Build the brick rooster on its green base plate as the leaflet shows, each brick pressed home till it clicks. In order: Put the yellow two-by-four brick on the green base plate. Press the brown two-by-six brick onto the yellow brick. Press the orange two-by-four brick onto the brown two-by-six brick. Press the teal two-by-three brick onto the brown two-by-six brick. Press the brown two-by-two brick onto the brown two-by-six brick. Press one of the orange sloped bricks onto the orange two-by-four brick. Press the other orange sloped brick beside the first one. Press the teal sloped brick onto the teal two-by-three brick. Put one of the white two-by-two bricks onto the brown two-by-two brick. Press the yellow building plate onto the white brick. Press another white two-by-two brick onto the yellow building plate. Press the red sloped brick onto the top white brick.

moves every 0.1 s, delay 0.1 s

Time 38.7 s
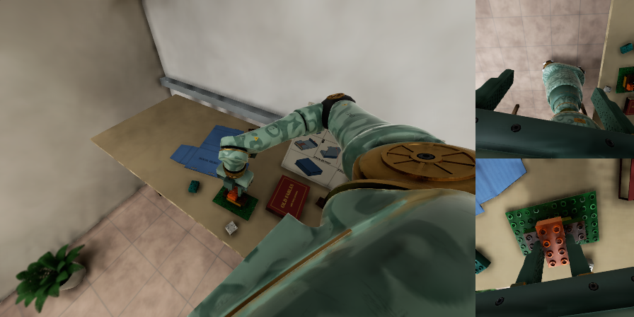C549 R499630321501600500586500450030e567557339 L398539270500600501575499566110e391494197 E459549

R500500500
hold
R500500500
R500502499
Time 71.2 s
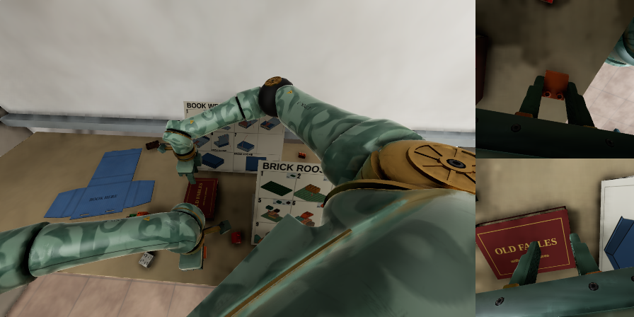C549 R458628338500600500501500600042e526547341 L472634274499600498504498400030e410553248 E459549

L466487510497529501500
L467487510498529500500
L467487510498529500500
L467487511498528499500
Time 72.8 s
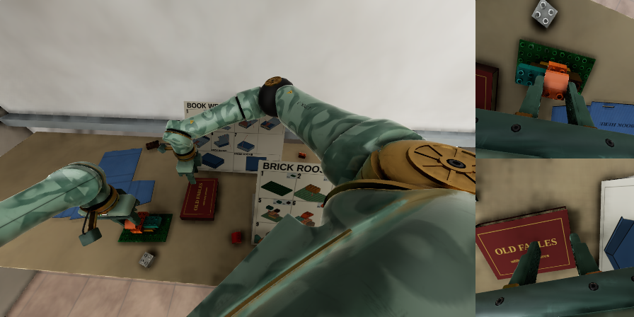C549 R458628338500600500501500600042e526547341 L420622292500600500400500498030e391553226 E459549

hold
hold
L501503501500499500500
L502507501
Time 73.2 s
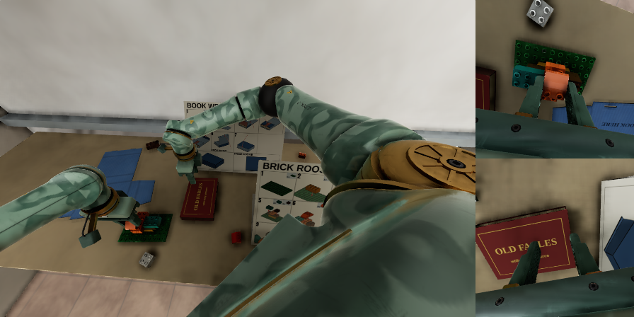C549 R458628338500600500501500600042e526547341 L420623292500600501400500500030e391554226 E459549

L502507500
L501506500
L500504500
L500503499
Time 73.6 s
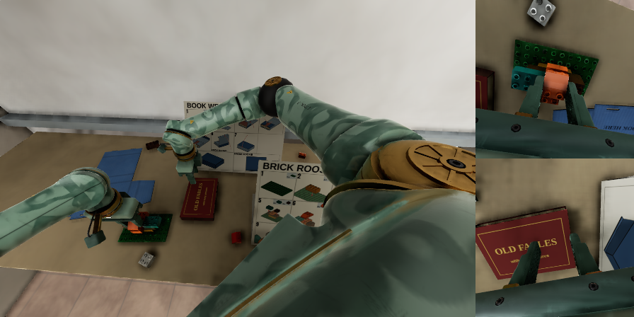C549 R458628338500600500501500600042e526547341 L420626292500600501400500499030e391556226 E459549

hold
hold
hold
L501500499
hold
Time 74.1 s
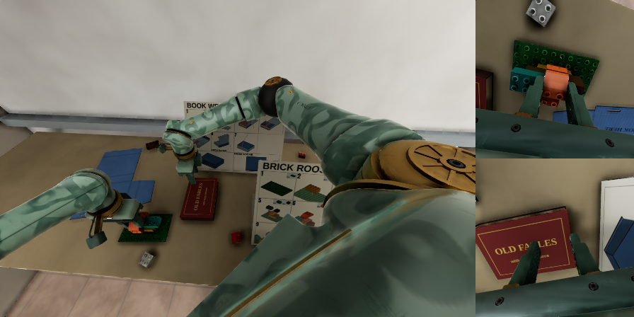C549 R458628338500600500501500600042e526547341 L420627292500600501400500499030e392557226 E459549

L501500500
L500500501
L500501501
L500504500
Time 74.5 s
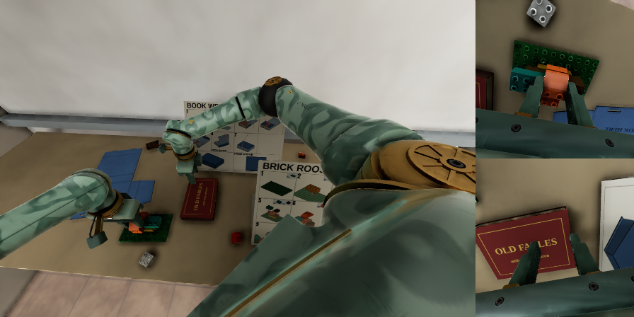C549 R458628338500600500501500600042e526547341 L420627292500600501400500499030e392557226 E459549

L500507499
L500510499
L500511499
hold
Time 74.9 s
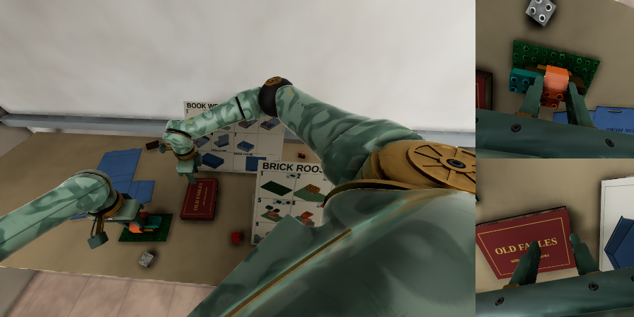C548 R458628338500600500501500600042e526547341 L420628293500600501400500500030e392558227 E459549

hold
L500505499
L500501499
L500500499
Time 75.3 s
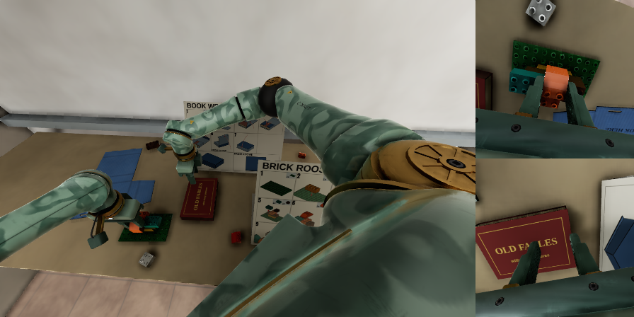C548 R458628338500600500501500600042e526548341 L420628293500600501400500500030e392558226 E459549

L500499500500500500512
hold
hold
hold
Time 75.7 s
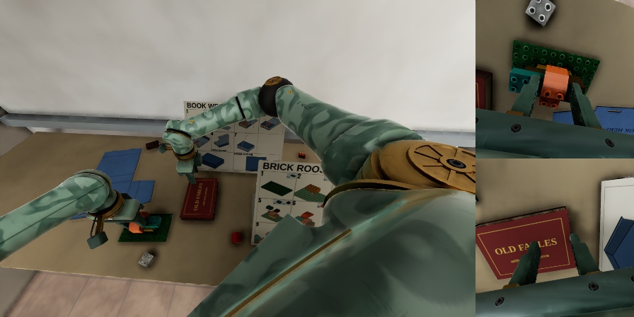C549 R458628338500600500501500600042e526547341 L420628292500600501400500500042e392557226 E459549

R502499500500501500500 L500498499
R513495501499505499500 L498487496
R526489503497509498500 L493478491
R539483506496515497500 L480485477
R549480507495519496503 L468498462
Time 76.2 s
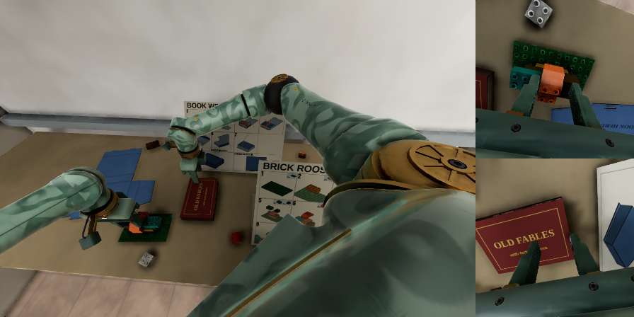C549 R464626338501600498508502600042e531546342 L419623291500600501400500500042e390554224 E459549

R552478507495521496500 L461506454499499499500
R553477508496522497500 L460507454
R554477510496522498500 L461506454499500500500
R553477511497523498500 L461506454
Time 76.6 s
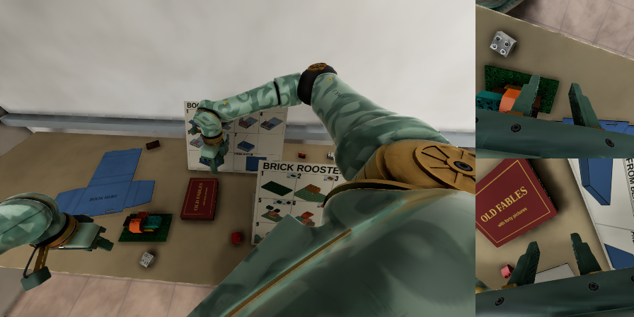C549 R486617342504600491538507592045e553541344 L403624273501600501400501499042e382554204 E459549

R553477511498524498500 L461507454
R552478510499524498500 L462507456
R553480512499524499500 L468505463
R555483513500525499500 L476503472
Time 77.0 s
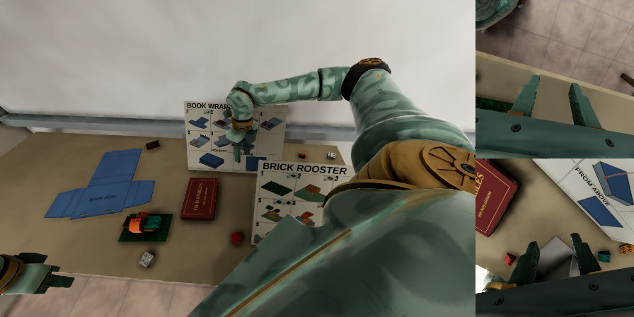C549 R508607346501599487567509574045e577537339 L386627254500600501400500499042e380553183 E459549

R555488515501525499500 L488501486
R556493516502526499500
R556499517503526499500 L500500500
R556504518504527499500
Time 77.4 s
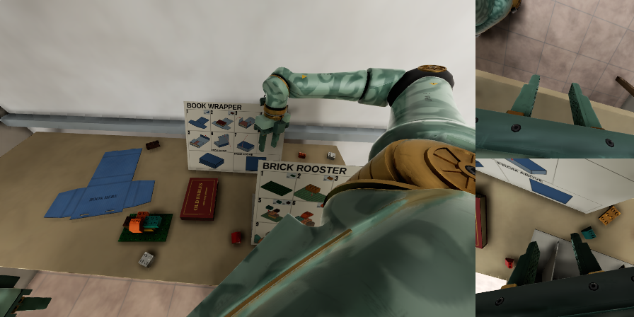C549 R532602352496599489590508544045e598537326 L379628246500600501400500499042e380552176 E459549

R555509519505526498500
R553514520505525497500
R550519523504524497500e514505483
R547524526504521497503
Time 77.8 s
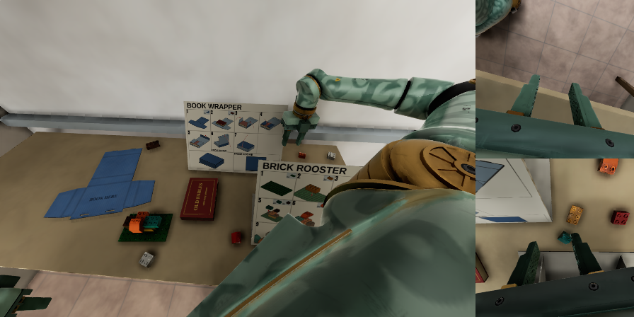C549 R556605361495600497600505506045e610538313 L379628246500600500400500499042e380552176 E459549

R542528529503518497500
R538532530501516497500
R533536532500514498500
R527537531500511499500
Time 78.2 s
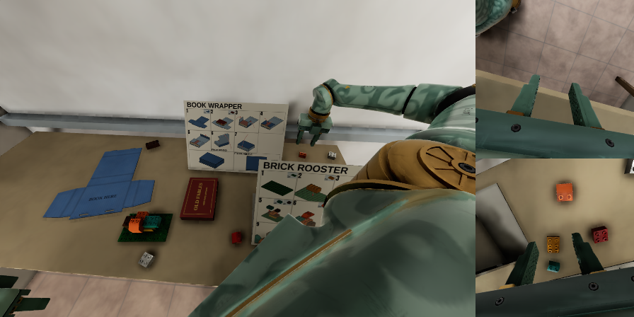C549 R575617372499600500597501477048e610539313 L379627246500600501400500499042e380552175 E459549

R517534522500507499500
R508529511
R502517504501501499500
hold
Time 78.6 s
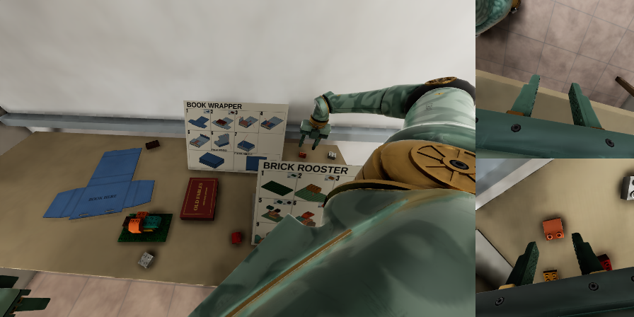C549 R583631381500600499594500466048e602540322 L379627246500600500400500499042e380552175 E459549

hold
hold
hold
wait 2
R499500500
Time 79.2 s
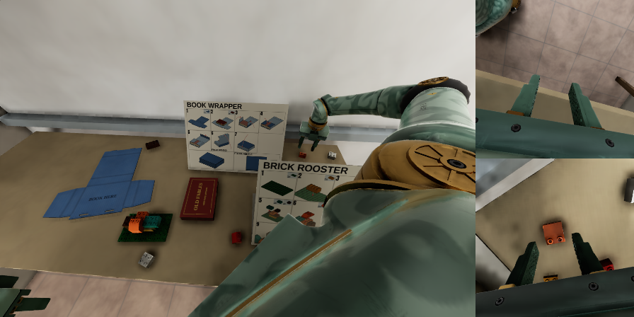C549 R583633382500600500594500466048e602541322 L379627246500600500400500499042e380552175 E459549

hold
hold
hold
R500510498
R500520497e491501508
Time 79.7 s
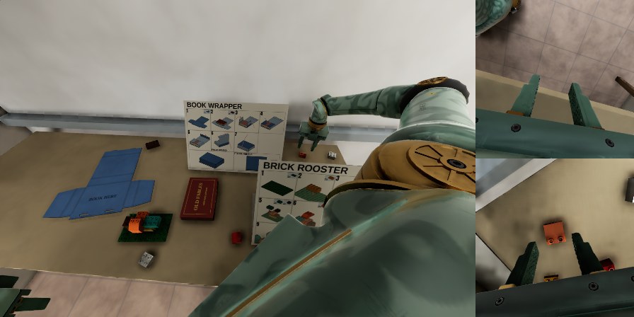C549 R583633382500600500594500466048e601541323 L379627246500600500400500499042e380552175 E459549

R500524497
R500521498
R500513498
R500504500
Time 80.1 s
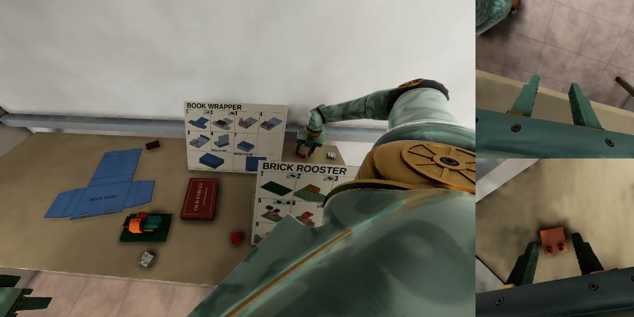C549 R582643381500600500594500466048e597543326 L379628246500600500400500499042e380552176 E459549

hold
R500499500500501500460
R500499500500501500460
R500499500500500500460
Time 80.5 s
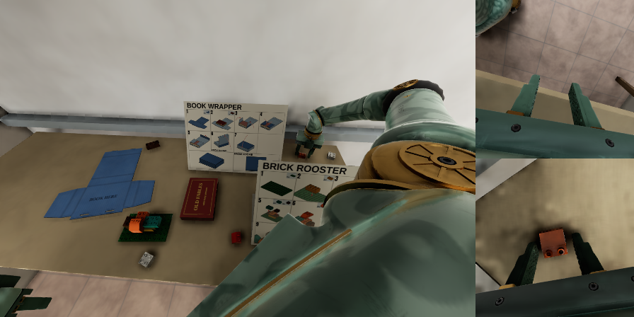C549 R582644381500600500594500465046e596543327 L379628246500600500400500499042e380552176 E459549

R501499499500499500490
R501500499500500500490
R500500500500500500490
hold
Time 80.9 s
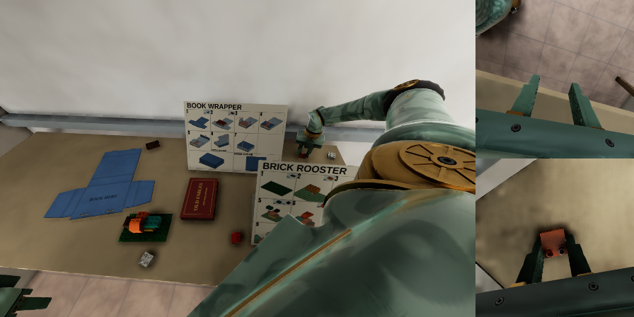C549 R583644381500600500594500465030e596543327 L379628246500600500400500499042e380552176 E459549

hold
hold
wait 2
R500486498500500501500
R499471495
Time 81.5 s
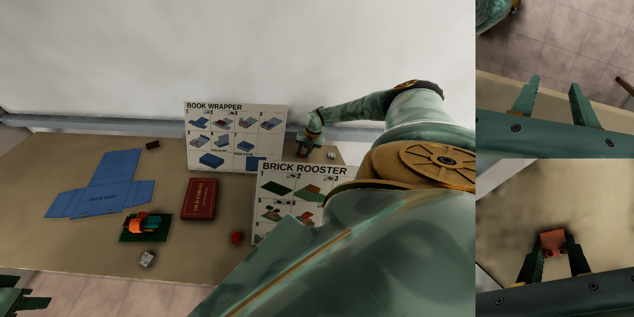C549 R582644381500600500594500466030e596543327 L379628246500600500400500499042e380552176 E459549

R494461485501498502500
R487457474501496504500
R478458468501494504500
R469463467500494503500e520497474
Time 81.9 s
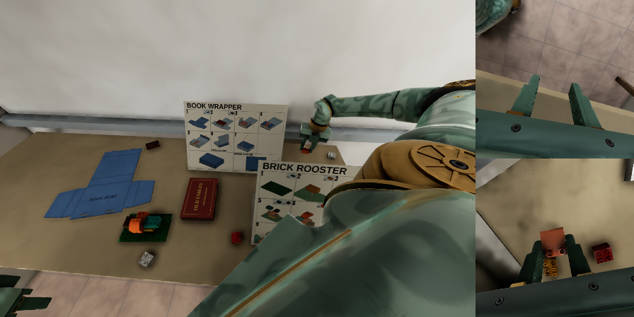C549 R579627373496600502595504469030e607539316 L379628246500600500400500499042e380552176 E459549

R461468469499494501500e510500486
R455473471499493500500
R450479474499493500500
R448483476499494499500
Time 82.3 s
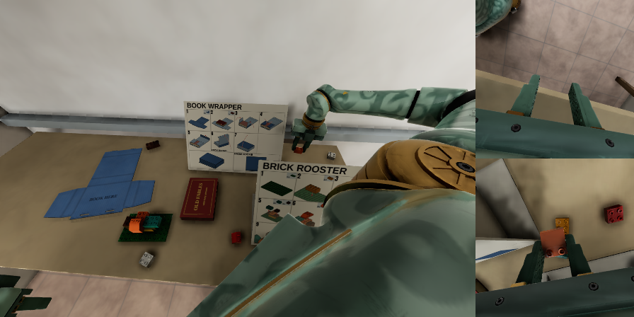C549 R561613361495600502598505479030e613538309 L379628246500600500400500499042e380552176 E459549

R446487479499494498500
R445490481499494498500
R444492482499494497500
R445494482500495497500
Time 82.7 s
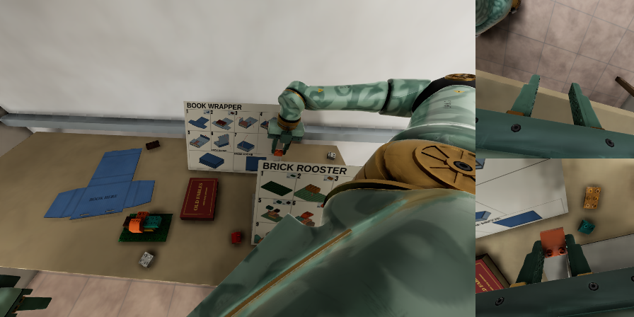C549 R538608352499600501599502487030e604538320 L379628246500600500400500499042e380552176 E459549

R445495482500496497500
R445497482499497498500e450499532
R444499482499498498500e446498529
R445501482500498498500e443500524
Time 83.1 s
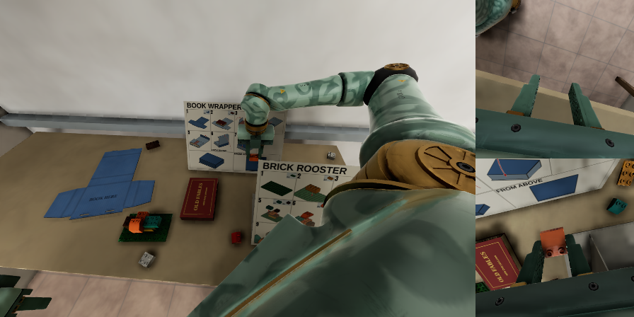C549 R513607344503600500600497493030e585538335 L379628246500600500400500499042e380552176 E459549

R446504481500500498500
R446506481500501498500
R446508480500502498500
R446511480500504498500
